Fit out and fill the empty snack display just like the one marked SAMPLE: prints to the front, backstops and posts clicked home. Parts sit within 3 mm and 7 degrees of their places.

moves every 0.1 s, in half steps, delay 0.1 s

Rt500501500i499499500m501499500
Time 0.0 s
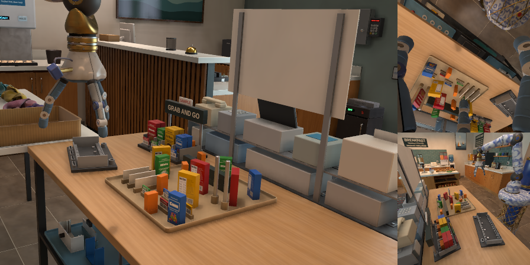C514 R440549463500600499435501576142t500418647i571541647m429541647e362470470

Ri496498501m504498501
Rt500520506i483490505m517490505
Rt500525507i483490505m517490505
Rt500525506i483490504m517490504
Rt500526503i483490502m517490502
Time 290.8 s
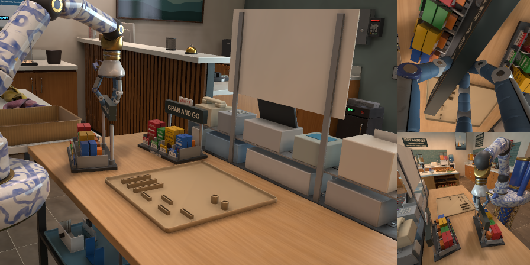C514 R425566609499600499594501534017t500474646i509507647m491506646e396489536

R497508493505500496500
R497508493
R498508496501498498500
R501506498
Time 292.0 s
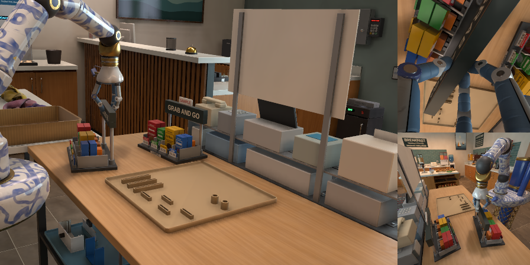C514 R425571608501600502594498535017t500474646i509507647m491506646e395487535

R498510499
R500510500
hold
hold
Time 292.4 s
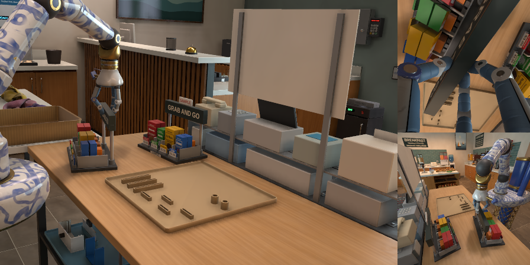C514 R425574608501600502594498535017t500474646i509507647m491506646e395488535

hold
Rt500491500i507504499m493504499
Rt500486499
Rt500485499i507504499m493504499
Rt500493500i508505501m492505501
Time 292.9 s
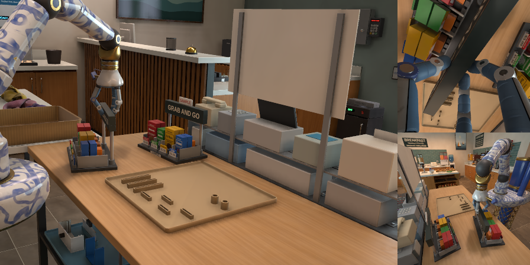C514 R425574608501600502594498535026t500467646i513508645m487508645e395488535

Rt500503501i504502501m496502501
Rt500506501i502500501
Rt500505501m500499501
Rm501499501
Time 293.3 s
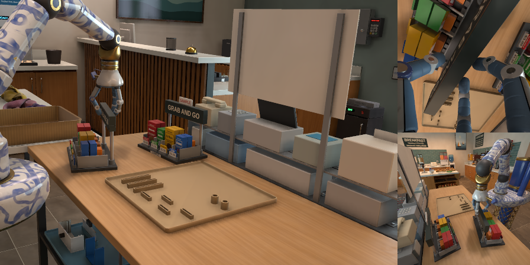C514 R425574608501600502594498535039t500462646i519512646m481512645e395488535

hold
Rt500501500
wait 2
R498472499i511506500m489506500
R494444498t500495500i515509500m484509500
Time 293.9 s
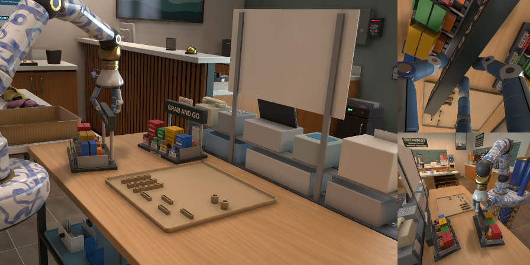C514 R425574608501600502594498535035t500466647i519511646m482511646e395488535

R469430488t500491500i517510500m482510500
R443434480
R418454470
R409476466
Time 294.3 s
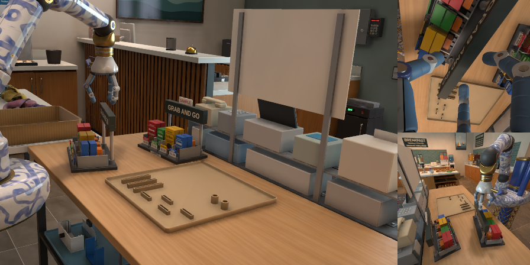C514 R419561606501600503594498535065t500459647i535520647m465520647e391483530

R421488470
R444494479
R471498490
R489500495
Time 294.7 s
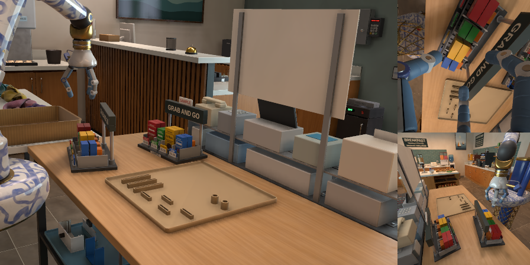C514 R403558600502600503594497535070t500457647i537521647m463522647e383476522

hold
hold
hold
hold
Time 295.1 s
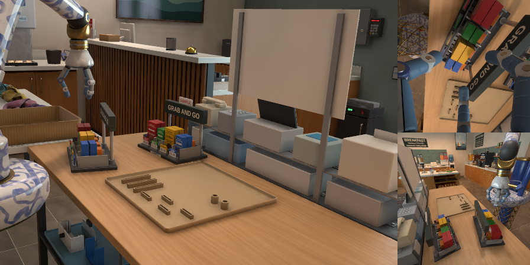C514 R402558599501600502594498535070t500457647i537521647m463522647e383476522

hold
hold
hold
hold
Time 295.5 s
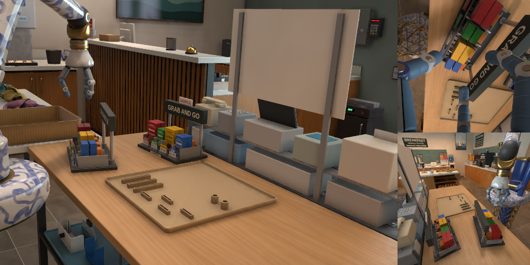C514 R402558599501600502594498535070t500457647i537521647m463522647e383476522

hold
hold
hold
hold
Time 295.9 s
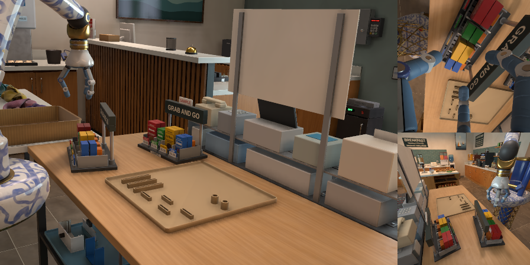C514 R402558599501600502594498535070t500457647i537521647m463522647e383476522

done
